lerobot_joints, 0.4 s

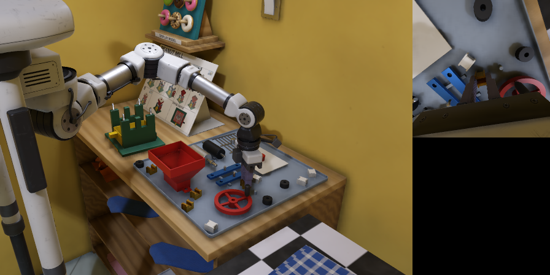R joints -20 100 108 99 82 71 -49, 702 -232 27, 0 0 -100, -45 -89 0, 21. Torso joints 627. Base. Camera -77 -887 693, 61 65 -46, 73 -68 1
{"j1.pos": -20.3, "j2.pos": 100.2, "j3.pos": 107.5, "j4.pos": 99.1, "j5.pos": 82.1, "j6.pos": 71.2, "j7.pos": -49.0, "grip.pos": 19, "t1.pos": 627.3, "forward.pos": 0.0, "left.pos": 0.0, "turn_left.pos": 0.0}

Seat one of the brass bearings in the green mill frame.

{"j1.pos": -27.8, "j2.pos": 105.3, "j3.pos": 102.9, "j4.pos": 105.0, "j5.pos": 78.0, "j6.pos": 73.8, "j7.pos": -48.1, "grip.pos": 0, "t1.pos": 627.3, "forward.pos": 0.1, "left.pos": 0.0, "turn_left.pos": 0.0}
